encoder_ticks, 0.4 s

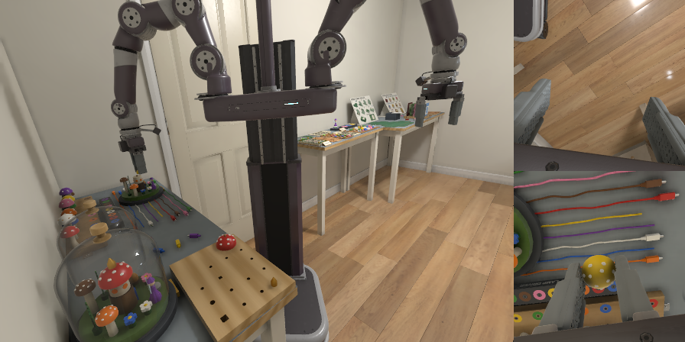R joints 83 14 71 79 2 17 -42, 97 -493 962, 1 1 -100, 68 73 1, 32. L joints 89 25 29 102 0 25 -89, 67 546 1057, 0 0 -100, 0 100 0, 94. Torso joints 879. Base. Camera 879 25 1199, -94 -10 -32, -8 99 -8
2996,2205,2858,2944,2070,2237,1569,32,3059,2328,2376,3210,2048,2327,1037,94,879,0,0,2048

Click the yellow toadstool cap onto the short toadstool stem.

3146,2351,2761,2796,2054,2333,1451,0,3058,2327,2377,3211,2048,2326,1038,94,879,0,0,2048
